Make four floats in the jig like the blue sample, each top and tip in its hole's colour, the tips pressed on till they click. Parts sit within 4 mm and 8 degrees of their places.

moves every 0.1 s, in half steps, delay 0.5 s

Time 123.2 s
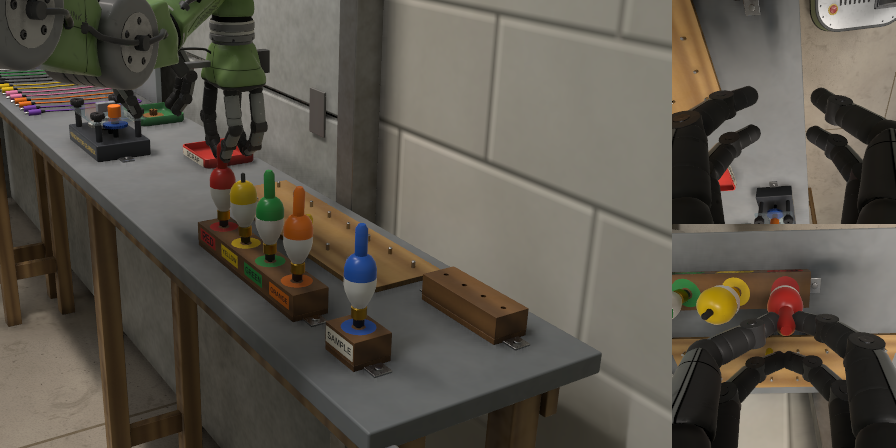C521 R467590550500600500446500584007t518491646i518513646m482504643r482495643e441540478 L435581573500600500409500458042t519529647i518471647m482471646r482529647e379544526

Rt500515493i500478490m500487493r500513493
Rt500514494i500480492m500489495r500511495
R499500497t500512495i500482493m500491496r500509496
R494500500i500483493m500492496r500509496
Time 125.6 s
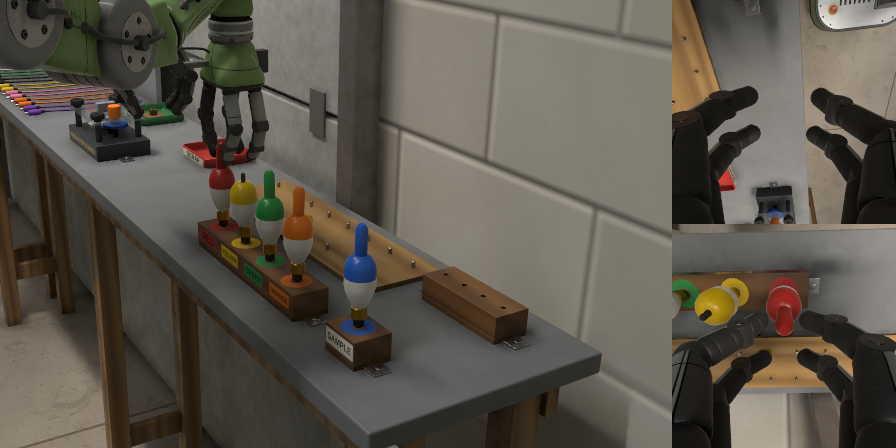C521 R466590550500600500446500584024t518480647i518520646m482519647r482481646e441540478 L435581573500600500409500458042t519529647i518471647m482471646r482529647e379544526

R576542519t500504499i500496499m500495499r500504499
R580560521t500501500i500499500m500499500r500501500
R578570520
R573572518
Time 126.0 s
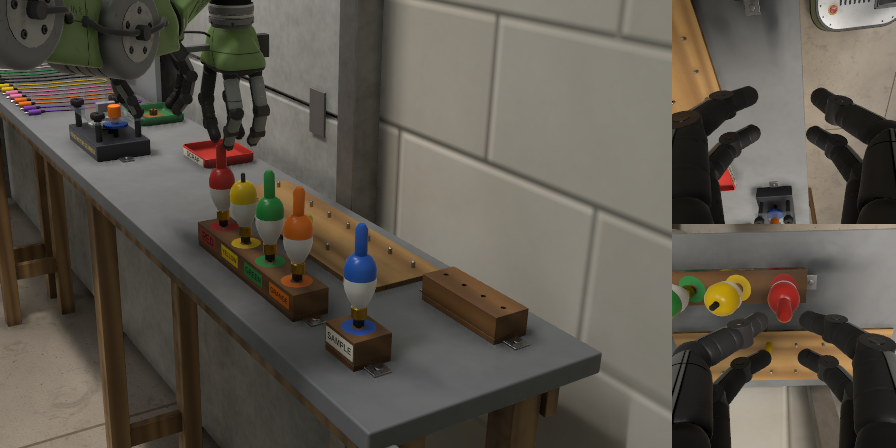C521 R467585550500600500446500584024t518480647i518520646m482520647r482480646e441538479 L435581573500600500409500458042t519529647i518471647m482471646r482529647e379544526

R561568515
R547560512
R529546507
R516530502
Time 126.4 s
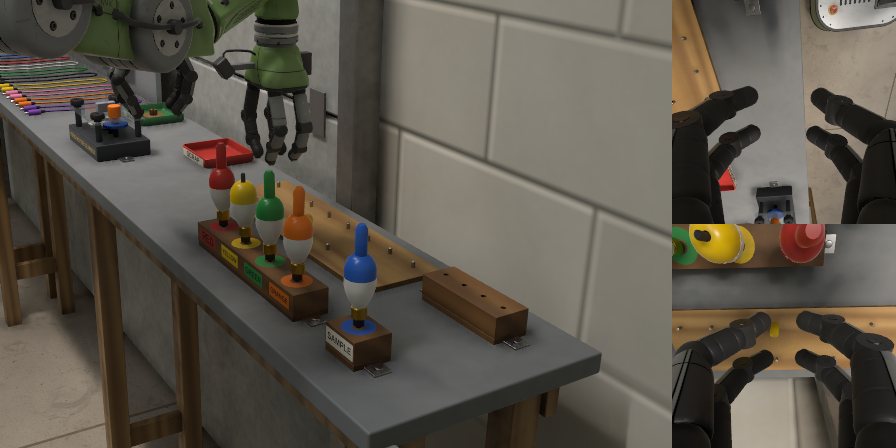C521 R483593555499600499446500584020t518482646i518518646m482517646r482482646e449537485 L435581573500600500409500458042t519529647i518471647m482471646r482529647e379544526

R507516498
R501504498
hold
hold
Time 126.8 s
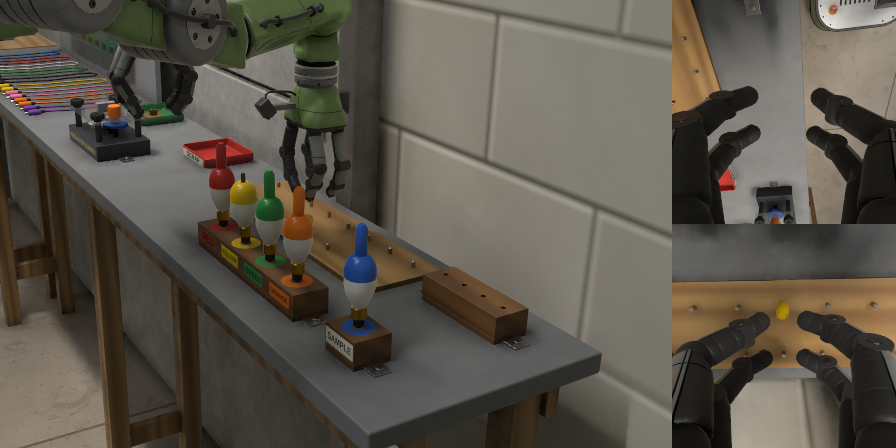C521 R495607559499600499446500584021t518482647i518519646m482518646r482482646e457536492 L435581573500600500409500458042t519529647i518471647m482471646r482529647e379544526

R499514497
R500528500
R501534498
R501528498t500503500i500498500m500498500r500502500
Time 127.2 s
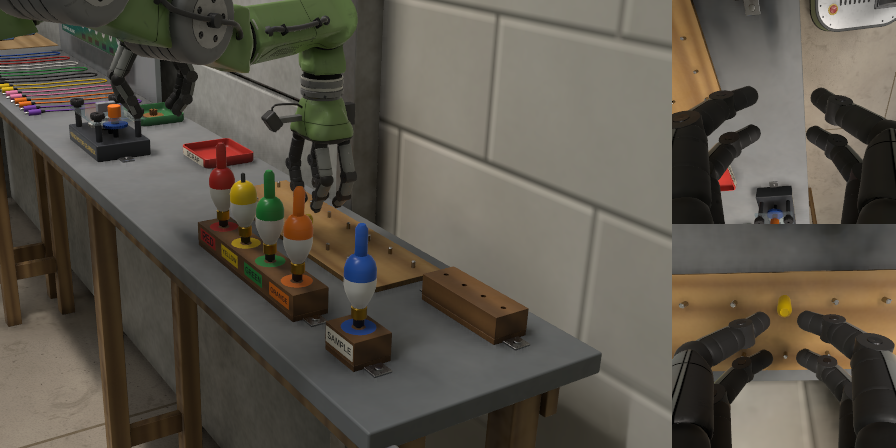C521 R496610560500600500446500584021t518482647i518519646m482518646r482482646e458536493 L435581573500600500409500458042t519529647i518471647m482471646r482529647e379544526

R499522497t500505500i500496500m500495500r500504500
R499512497t500505500
R497506497t500505500i500496500m500495500r500504500
Rt500504500i500496500m500495500r500504500
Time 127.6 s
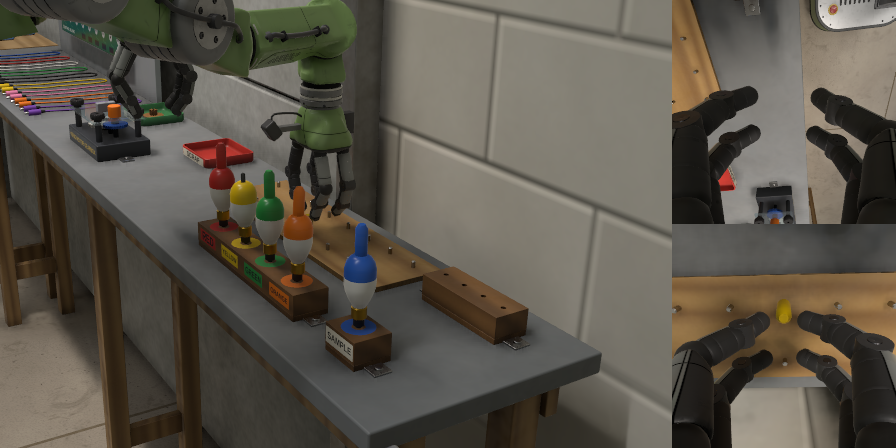C521 R496614560500600500446500584021t518482647i518519646m482518646r482482646e459536494 L435581573500600500409500458042t519529647i518471647m482471646r482529647e379544526

R499498497t500501500i500496500r500504500
Rt500503499i500497499m500497499r500502499
Rt500507497i500493497m500494497r500506497
Rt500510495i500488495m500490495r500510495
